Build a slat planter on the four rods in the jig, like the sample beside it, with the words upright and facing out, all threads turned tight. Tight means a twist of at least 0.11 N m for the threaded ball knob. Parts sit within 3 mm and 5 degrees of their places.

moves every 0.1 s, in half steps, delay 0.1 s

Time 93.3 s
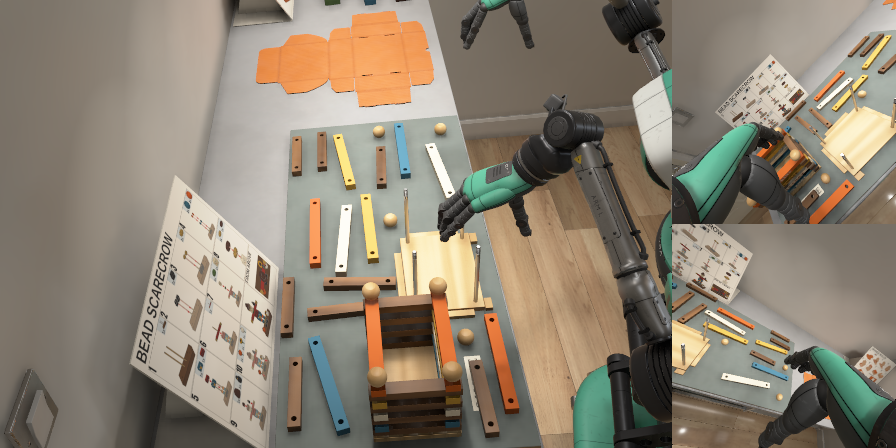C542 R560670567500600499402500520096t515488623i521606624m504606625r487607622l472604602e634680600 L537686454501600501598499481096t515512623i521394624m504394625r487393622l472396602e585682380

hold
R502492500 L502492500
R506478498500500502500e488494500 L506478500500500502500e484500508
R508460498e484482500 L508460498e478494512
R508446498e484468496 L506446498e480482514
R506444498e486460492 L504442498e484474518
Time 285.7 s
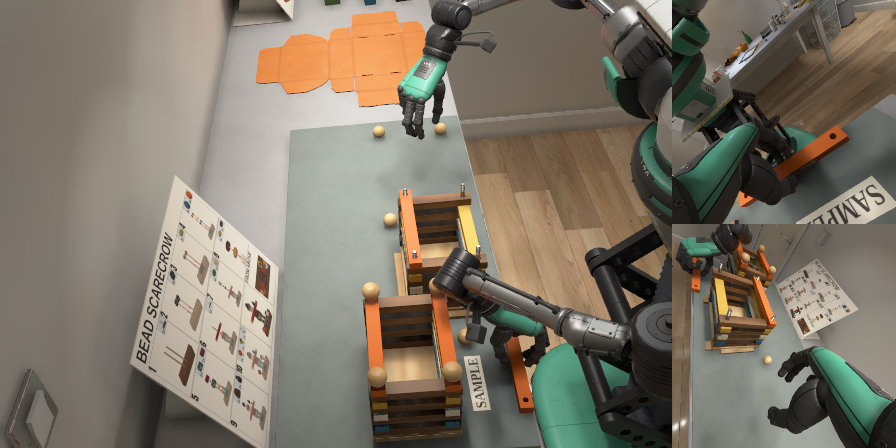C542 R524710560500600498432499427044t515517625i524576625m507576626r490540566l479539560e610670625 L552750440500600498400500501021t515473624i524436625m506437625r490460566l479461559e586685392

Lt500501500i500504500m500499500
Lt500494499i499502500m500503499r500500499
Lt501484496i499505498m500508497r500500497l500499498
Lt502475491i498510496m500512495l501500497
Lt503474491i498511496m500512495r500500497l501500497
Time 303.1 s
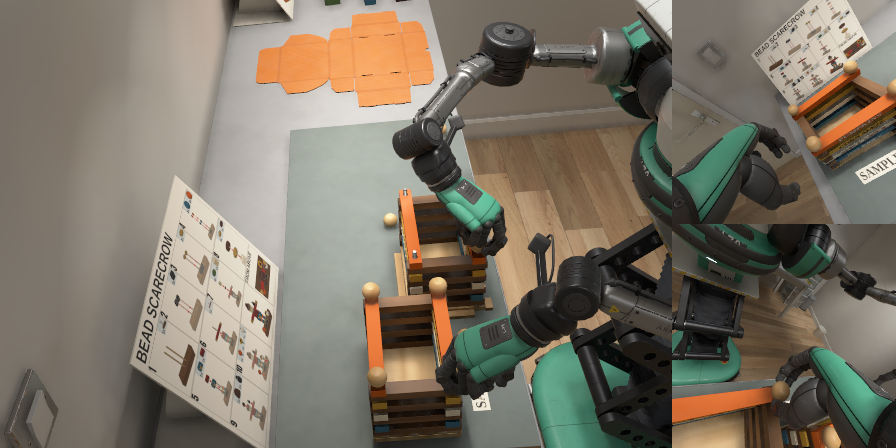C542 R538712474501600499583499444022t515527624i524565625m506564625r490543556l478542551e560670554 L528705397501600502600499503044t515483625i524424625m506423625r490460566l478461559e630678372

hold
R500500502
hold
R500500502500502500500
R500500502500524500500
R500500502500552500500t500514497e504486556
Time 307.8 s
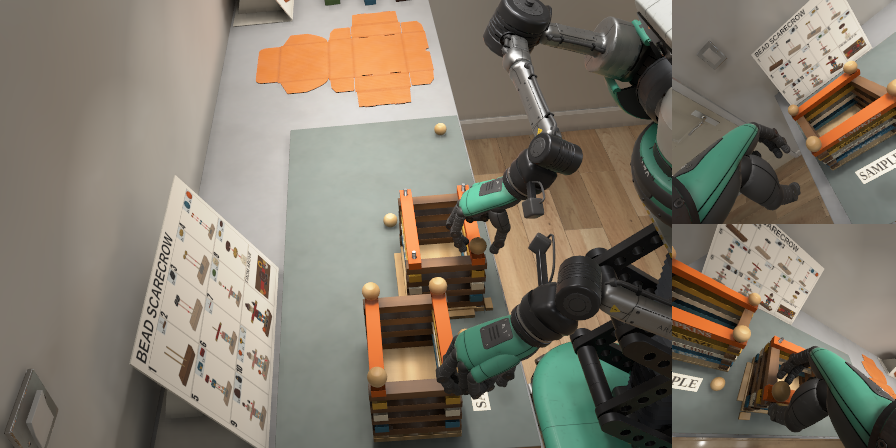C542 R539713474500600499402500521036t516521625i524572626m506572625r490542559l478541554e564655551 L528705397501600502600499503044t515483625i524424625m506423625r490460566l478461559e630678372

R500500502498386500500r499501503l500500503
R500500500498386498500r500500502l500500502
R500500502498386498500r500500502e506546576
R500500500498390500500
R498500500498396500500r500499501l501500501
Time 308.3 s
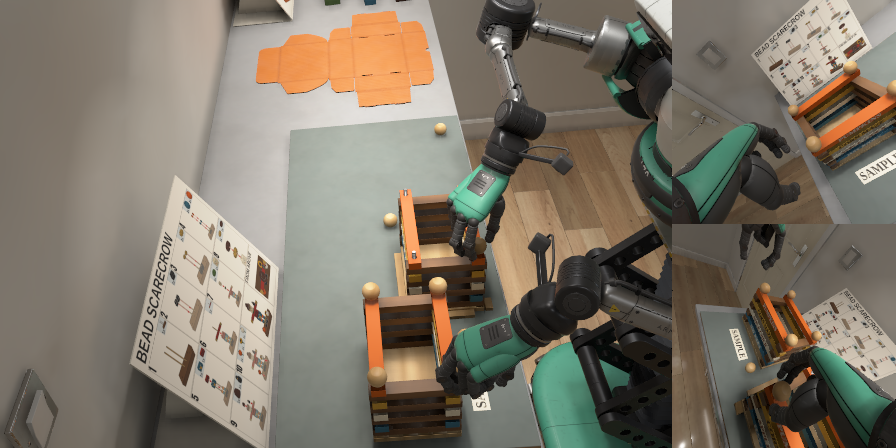C542 R539713474500600499430500429036t515521625i524573626m506572625r490541564l478539558e564663575 L528705397501600502600499503044t515483625i524424625m506423625r490460566l478461559e630678372

R498502500498400498500r500499501
R496500500498402498500r500499501e488544486
R498500500500398498500r500500501
R500500500500392500500r500500501
R502500500500386500500e478536416
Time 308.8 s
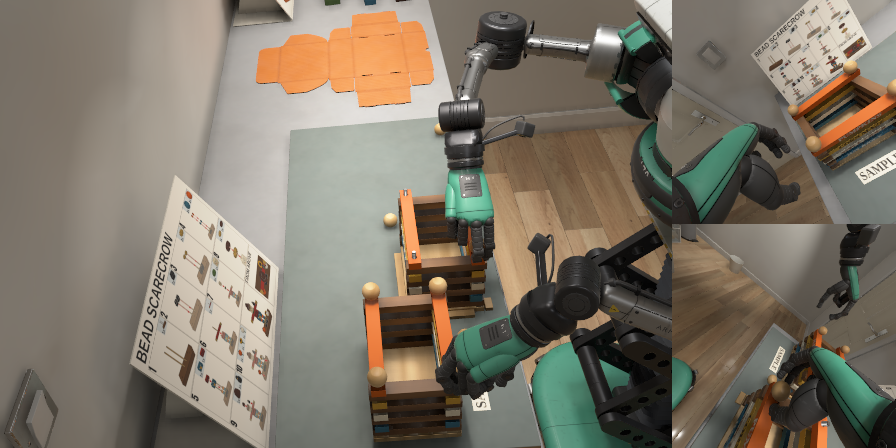C542 R538713474501600500511500401036t515521625i524573626m506572625r490540566l479540559e562675577 L528705397501600502600499503044t515483625i524424625m506423625r490460566l478461559e630678372

R500500500500384500500
R500500498500384500500e490502386
R500500498500384500500
R502500500500390500500e508468380
R502500500502402500500e518454390
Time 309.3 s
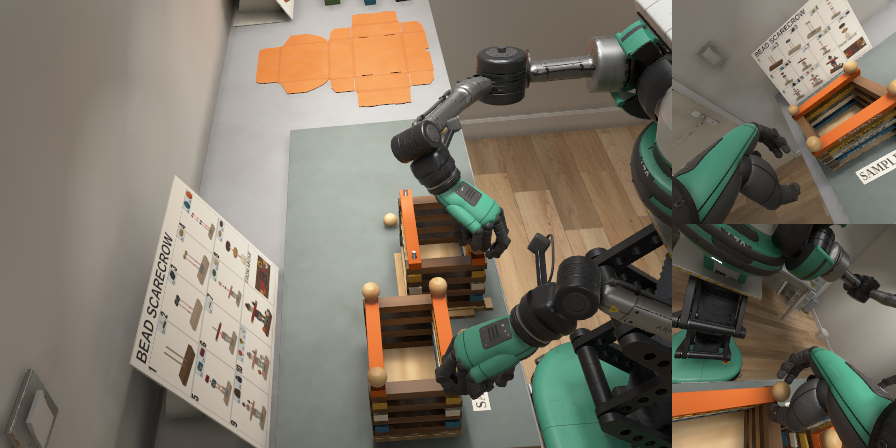C542 R538713474501600499590498456036t515521625i524573626m506572625r490540566l479540559e559680552 L528705397501600502600499503044t515483625i524424625m506423625r490460566l478461559e630678372

R500498502502428502500
R500496500502462502500
hold
R498500502
hold
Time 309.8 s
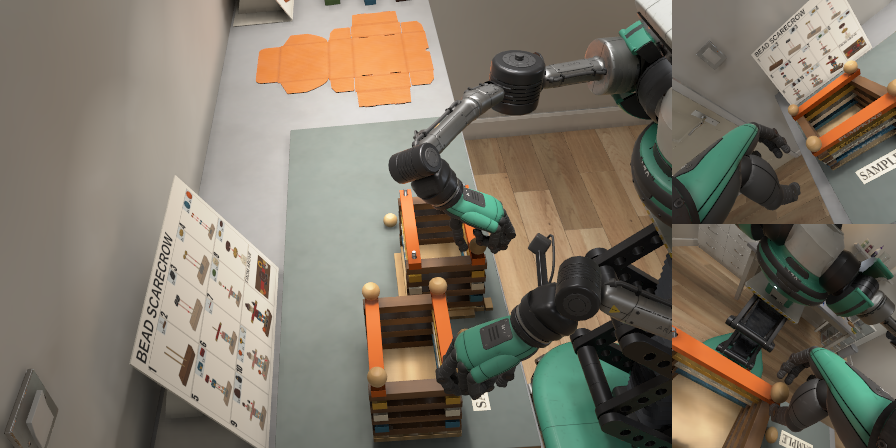C542 R539713474501600499600499497036t515521625i524573626m506572625r490540566l479540559e562674535 L528705397501600502600499503044t515483625i524424625m506423625r490460566l478461559e630678372

Rt500506500i500494500m500495500
R500500500502504500500
R500500502500506500500i500494500m500495500
R500500502500508500500i500494500m500495500
R500500502500508500500t500500499i500494500m500495500
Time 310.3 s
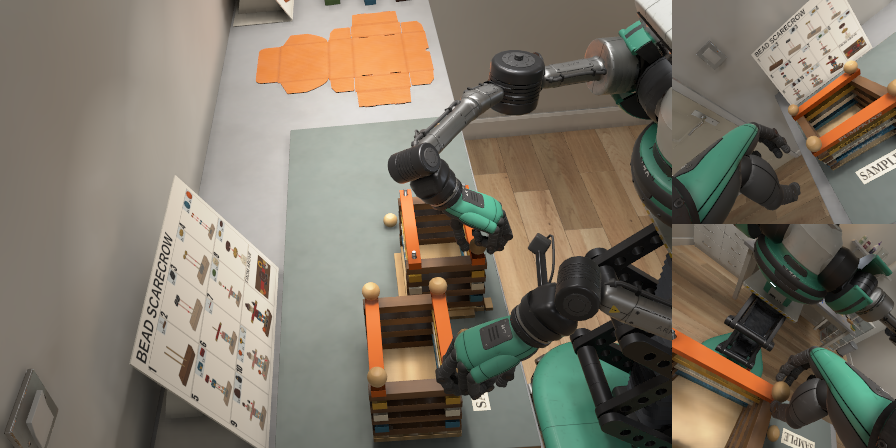C542 R538713474501600500600499494026t515526625i524566626m506567625r490540566l479540559e562674536 L528705397501600502600499503044t515483625i524424625m506423625r490460566l478461559e630678372

R500498500500512500500i500494500m500497500
R500498500500524500500t501506499i499498499m500498499
R500500500500548500500t501512498i499496498m500496498r500500497l500500498e490498556
R498500502500574502500t502517496i498494497m500494497
R500498502500600502500r500500497l501500497
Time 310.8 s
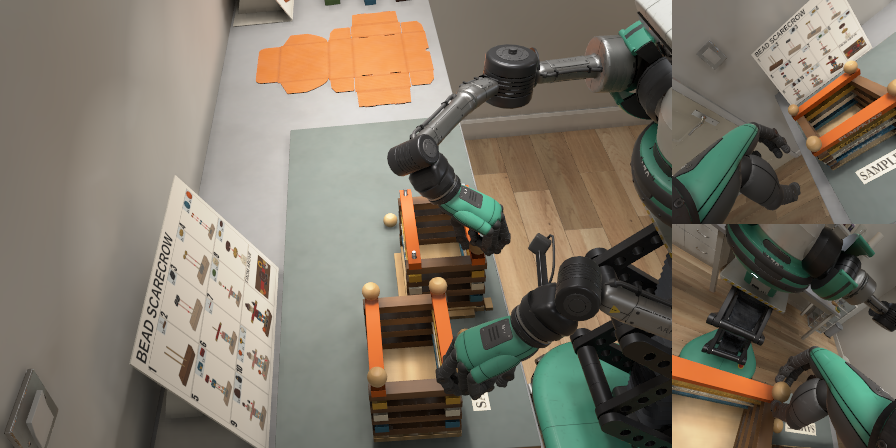C542 R538713474501600501595499469022t515527624i524564625m506565625r490540565l479540558e561674542 L528705397501600502600499503044t515483625i524424625m506423625r490460566l478461559e630678372

R500498502498616500500i498492498m499493497r500500497e500490630
R500498502498622500500t501513497r500500497l501501498
R500498500498620500500r500500497l500500498
R500498500498614500500e528450586
R500498500498608500500r500500497l500500498
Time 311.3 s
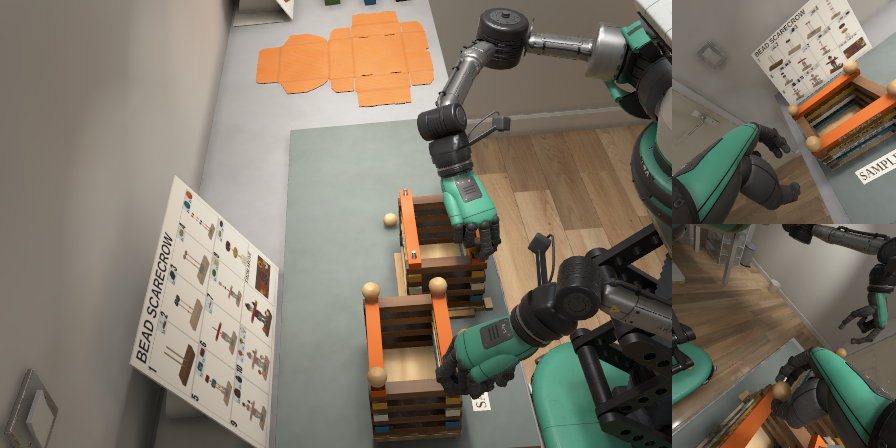C542 R538713474501600500525500403022t515528624i524564626m506565625r490540560l479540555e561670570 L528705397501600502600499503044t515483625i524424625m506423625r490460566l478461559e630678372

R500498500498600500500e536408530
R500498500500594502500
R500498500500592502500r500501498l500501498e544386472
R500498500500592500500
R500498502500592500500
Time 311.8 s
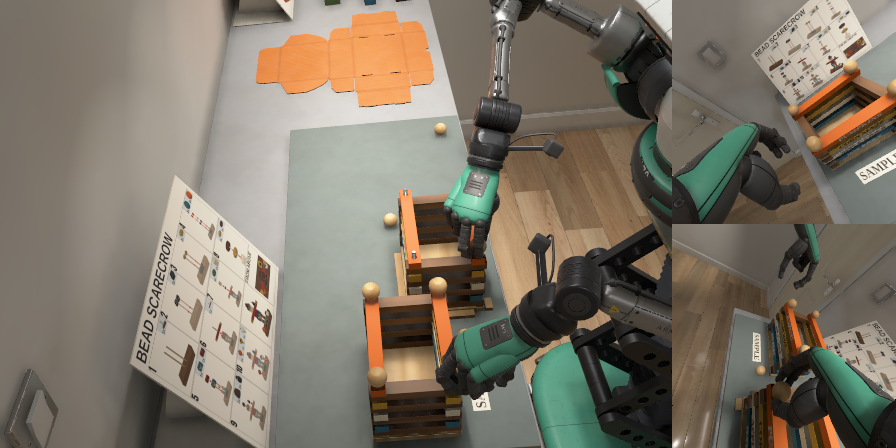C542 R538713474500600499444499417022t515528624i524564626m506565625r490541557l479541552e570648576 L528705397501600502600499503044t515483625i524424625m506423625r490460566l478461559e630678372

R500500502500602500500r499501499l500501499
R498498500500614500500
R498498500500622500500e506482402
R500498500500624502500r500502500
R500498500500622502500e480534404
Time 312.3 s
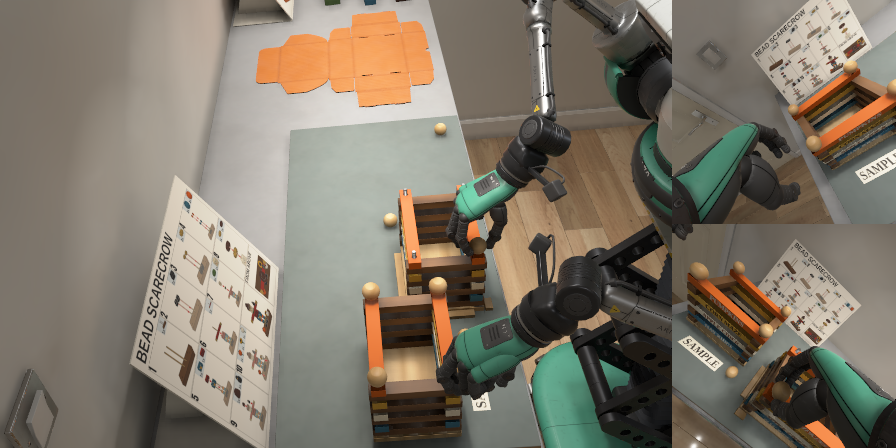C542 R539713474500600498400500497022t515528624i524564626m506565625r490542556l478542551e577633557 L528705397501600502600499503044t515483625i524424625m506423625r490460566l478461559e630678372

R500498498500622500500e458574420
R500498498500622500500e444612430
R502498500500622500500e454620430
R502498502500614500500
R502500502500598498500e510528436
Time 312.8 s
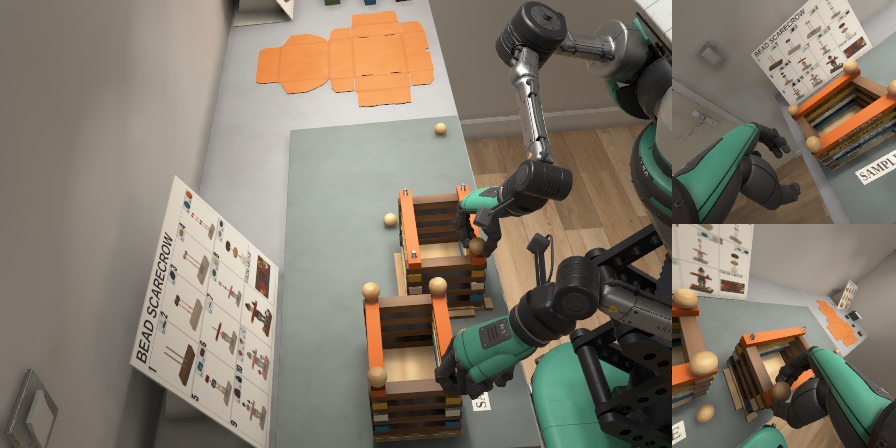C542 R538714474499600499457501590022t514528624i524564626m506565625r490543556l478542551e567656533 L528705397501600502600499503044t515483625i524424625m506423625r490460566l478461559e630678372

R502498500500566500500
R502496500500530500500
hold
hold
hold
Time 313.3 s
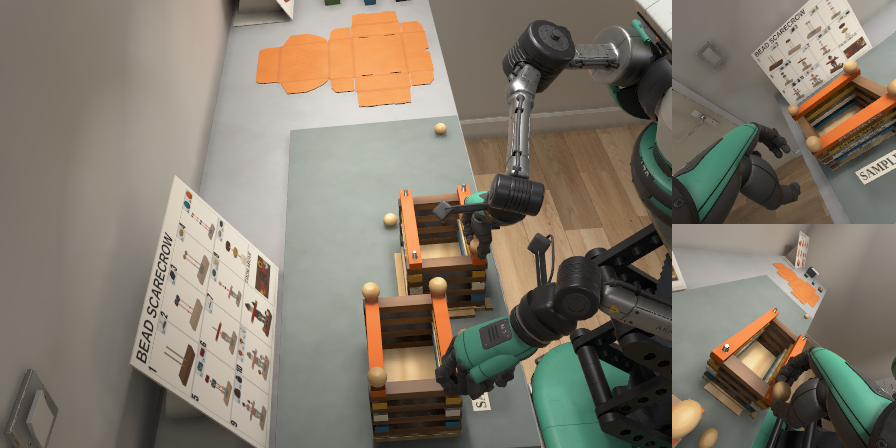C542 R539714474499600499486501599022t514528624i524564626m506565625r490543556l478542551e570657527 L528705397501600502600499503044t515483625i524424625m506423625r490460566l478461559e630678372

hold
hold
R500496502e502494498
Re502494498
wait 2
R500496502500496500500t500512497i499493498m501494498
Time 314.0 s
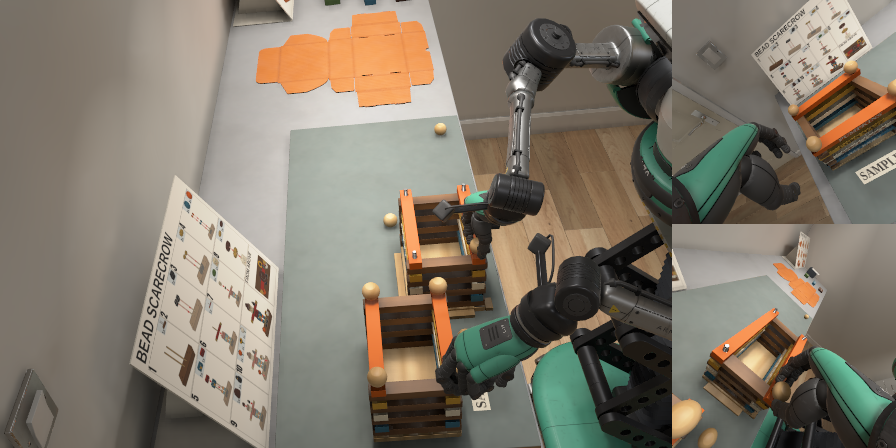C542 R539713474499600499485501599022t514528624i524564626m505565625r490543556l478542551e570656527 L528705397501600502600499503044t515483625i524424625m506423625r490460566l478461559e630678372

R500496502500490500500t500506499i500497499m500497499
R502496502500474500500t500499500i500501500m499500500e494496514
R502496502500454500500m499501500e484508534
R502496502500424500500t500499500i500502500m500502500
R500500502500400500500t500499500i500502500m500503500
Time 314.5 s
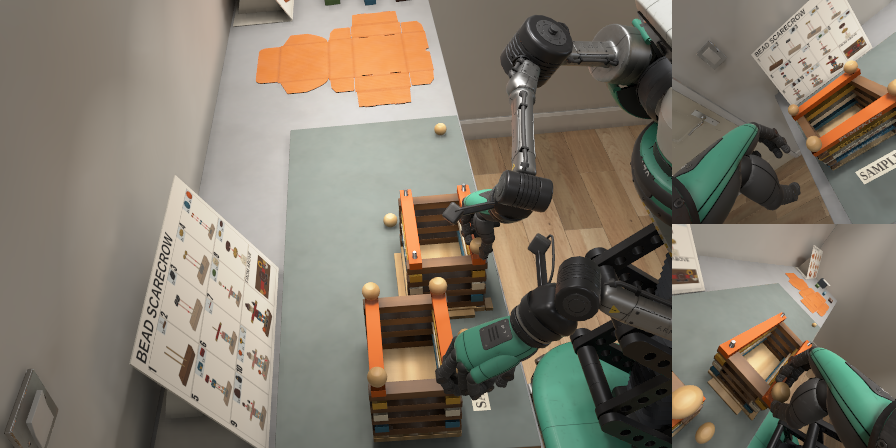C542 R539713474499600499468500595025t515525625i524565626m505566625r490543556l478542551e568656531 L528705397501600502600499503044t515483625i524424625m506423625r490460566l478461559e630678372

R502498500500388500500t500497500i500504500m500504500e484486588
R502498502500386500500t500495500i500507500m501505500r500498503l500498504
R502498502500386500500i500505500r500499503l500499503
R502502500500386500500t500499500r500498506l501498506
R500502500500386498500r500499503l500500503
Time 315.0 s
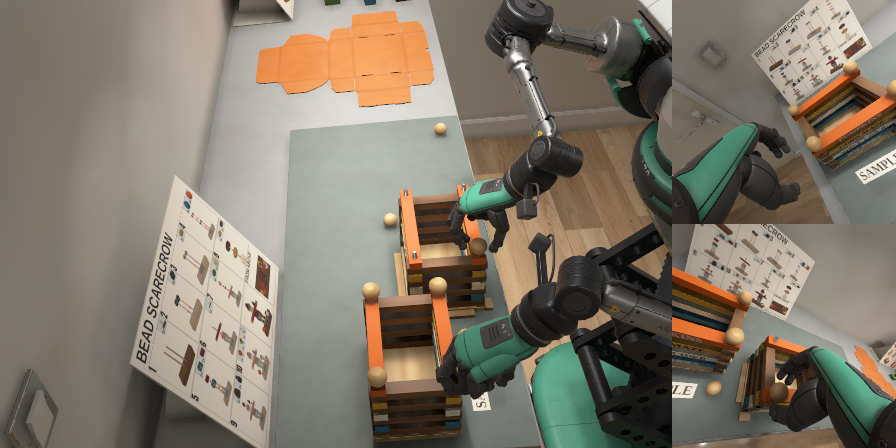C542 R539713474499600499405500530036t514520625i524572626m506571625r490542559l478540553e564654552 L528705397501600502600499503044t515483625i524424625m506423625r490460566l478461559e630678372

R500500500498386498500l500500503
R500500502498386498500r500500502l500500502
R500500502498386500500
R500500500498390500500r500500502
R498500500498396498500r500500502l501500501
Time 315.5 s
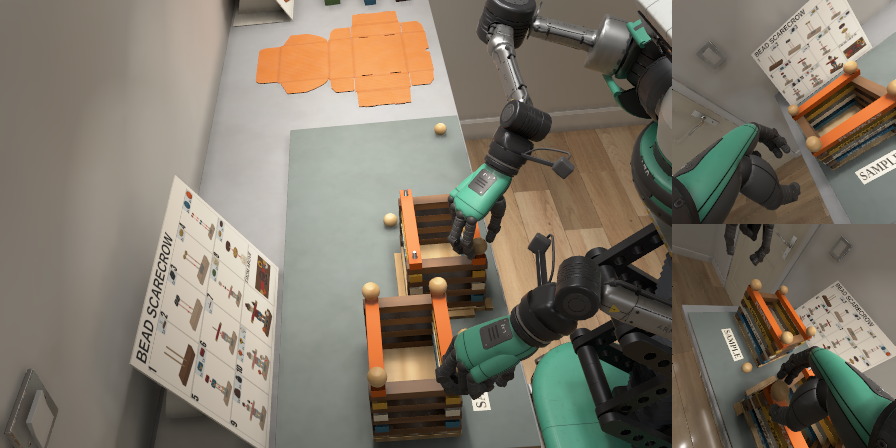C542 R539713474500600499424500435036t515521625i524572626m506572625r490541563l478540558e564663576 L528705397501600502600499503044t515483625i524424625m506423625r490460566l478461559e630678372

R498500500498400498500r500500502
R498500500498398498500
R498502498500394498500r500499501l500499501e482548460
R498502498500388498500
R500500498500386500500
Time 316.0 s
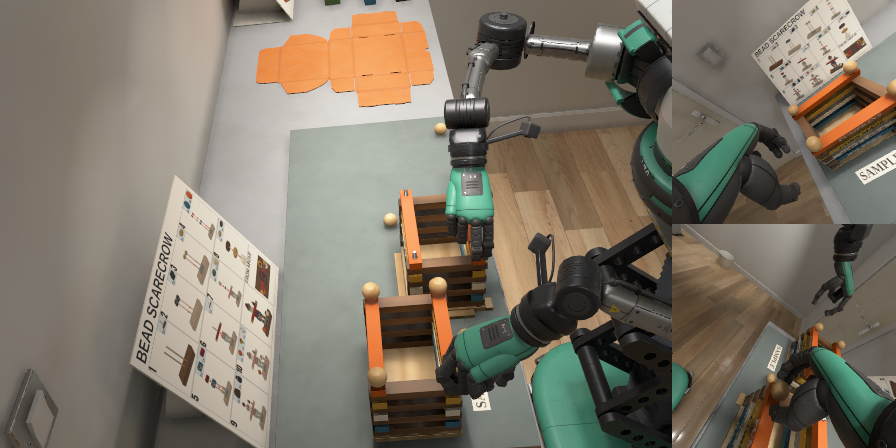C542 R538713474501600500504500400036t515521625i524572626m506572625r490541566l479540559e562676576 L528705397501600502600499503044t515483625i524424625m506423625r490460566l478461559e630678372

R502498500498384500500e484508400
R502500500500384500500
R500498500500384500500e500480376
R502502498502390500500e512464380
R500500500502404502500e518454394
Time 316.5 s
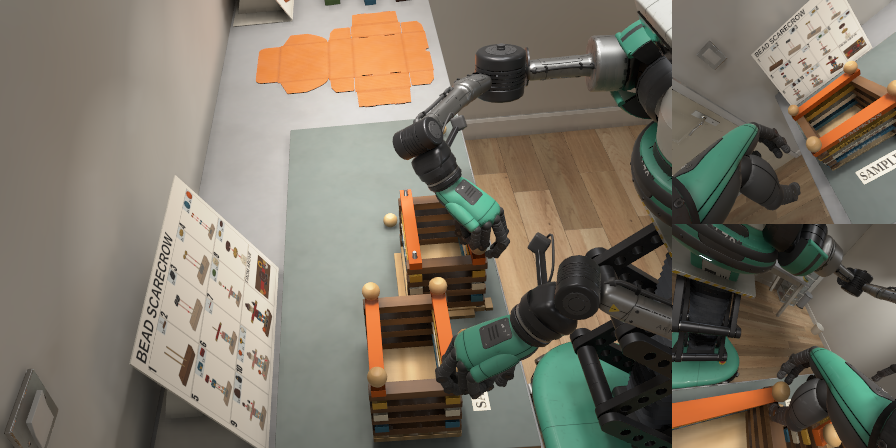C542 R539713474501600499586498450036t515521625i524572626m506572625r490540566l478539560e559679551 L528705397501600502600499503044t515483625i524424625m506423625r490460566l478461559e630678372

R500498500502432502500
R500498502502466502500
hold
hold
hold
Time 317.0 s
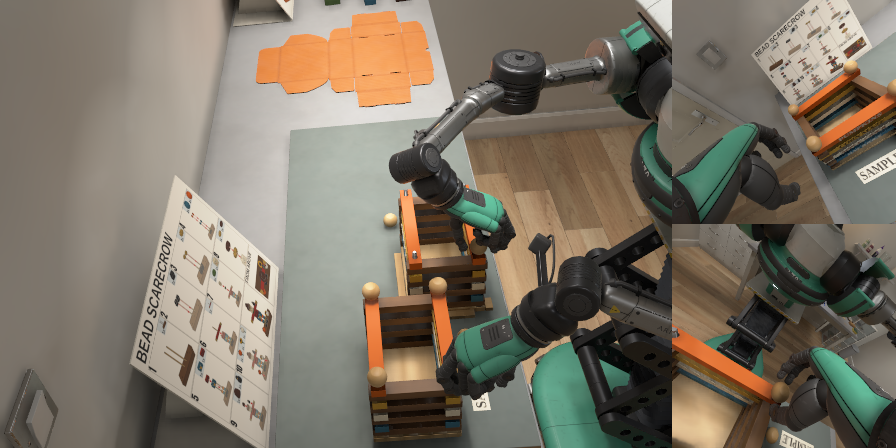C542 R539713474501600500600499498036t515521625i524572626m506572625r490540566l478539560e562673535 L528705397501600502600499503044t515483625i524424625m506423625r490460566l478461559e630678372

hold
R500498500500500500500
R500500498
hold
hold
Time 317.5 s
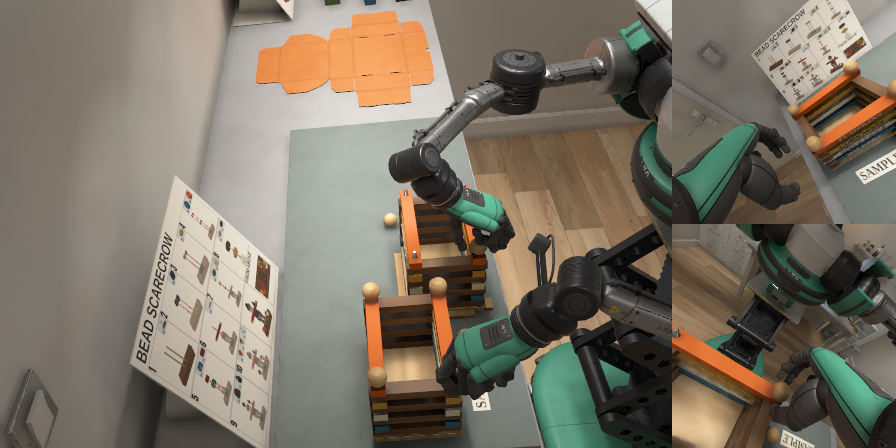C542 R538713474501600500600499497036t515521625i524572626m506572625r490540566l478539560e563673535 L528705397501600502600499503044t515483625i524424625m506423625r490460566l478461559e630678372

hold
R502500500500502500500t500504500i500496500m500497500
R502500500500504500500t500506500i500494500m500495500
R500500502500506500500t500506500i500493500m500495500
R500498502500508500500t500506500i500493500m500495500
R500498502500510500500t500501500i500493500m500495500
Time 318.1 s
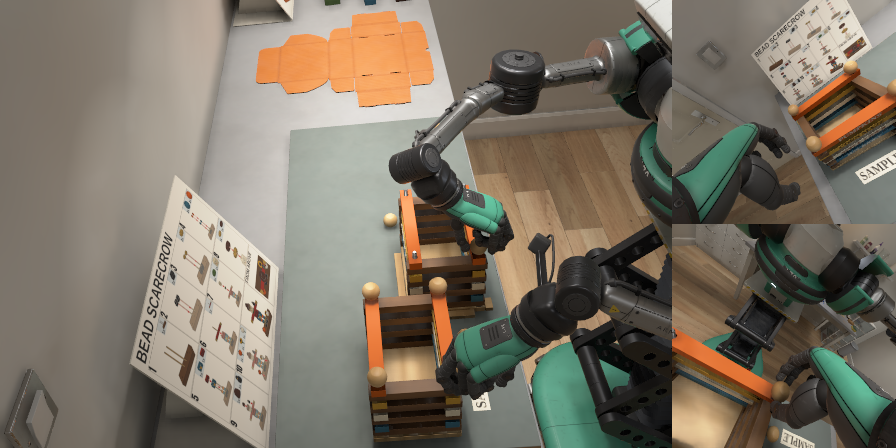C542 R539713474501600500600499494026t515526625i524566626m506567625r490540566l478539560e562674536 L528705397501600502600499503044t515483625i524424625m506423625r490460566l478461559e630678372

R500500500500518500500i500499499m500494499
R500500500500538500500t501506499i499496499m500498499e492500544
R500500500500562500500t502513497i499494498m500497498r500501498l501501498
R498500502500590500500t502518495i499491498m500495498r500500497e490496606
R500500502498612500500m500494497r500500497l501500497
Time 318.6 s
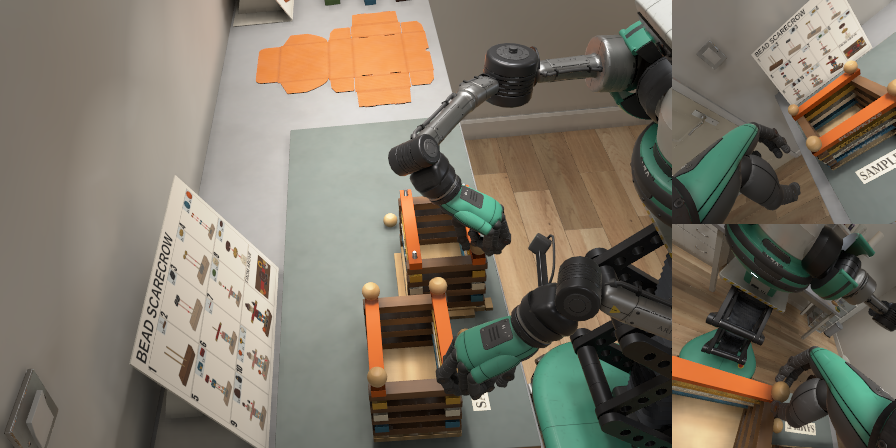C542 R539713474500600501595500469023t514527625i524564626m506565625r490540565l479539559e560674544 L528705397501600502600499503044t515483625i524424625m506423625r490460566l478461559e630678372

R500498502498622502500i498490497m500493497r500500497l501500497
R500498502498624500500r500500497e518472620
R500498500498618500500t503515496r500500497l500500498
R502498500498612500500m499493498r500500497l500500498e532430570
R502498500498602500500
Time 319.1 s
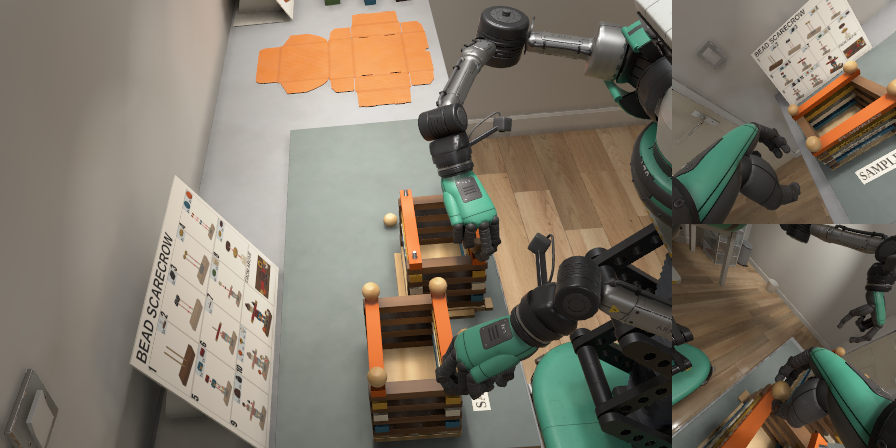C542 R538713474501600500524500403021t514528624i524564626m507565625r490540561l479540555e562669573 L528705397501600502600499503044t515483625i524424625m506423625r490460566l478461559e630678372

R502498500498594500500t503516496r500501497l500501498e538402514
R502498500500590500500e544386482
R502498500502588500500
R500498500500588500500r499501499l500501498
R500498500500592500500e540420430
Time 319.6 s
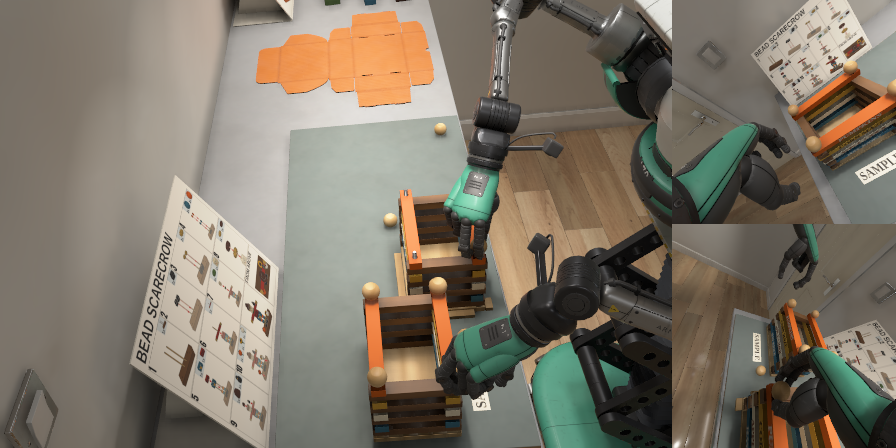C542 R539713474501600498438499421021t514528625i524564626m506565625r491541557l479540552e574640572 L528705397501600502600499503044t515483625i524424625m506423625r490460566l478461559e630678372

R500498500502604500500e522452422
R500498500502616500500r500501499e506478410
R500498498502624502500
R500498498502624502500
R500498498502624502500e478542402
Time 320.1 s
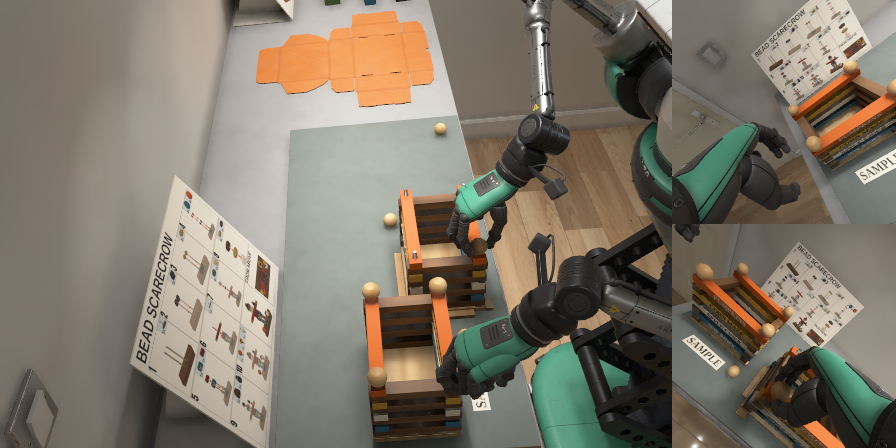C542 R539713474500600498400500494022t514527625i524564626m506564625r490542556l478541551e577633555 L528705397501600502600499503044t515483625i524424625m506423625r490460566l478461559e630678372

R500496498500624500500e448592424
R500498498500624498500e438626434
R500498498500622498500e456622434
R502498500502610498500e488574432
R504498500502588498500e514520442
